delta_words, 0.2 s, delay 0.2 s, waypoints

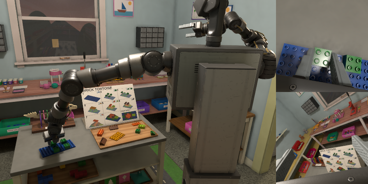R 295 43 1368, -82 16 54, 56 43 71, 110. L -508 702 1112, -34 82 46, 80 0 60, 30. Base. Camera 738, 1 31 95, 100 -2 0

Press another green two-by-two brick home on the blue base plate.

R right 0 L down 6 close 30 B500500500
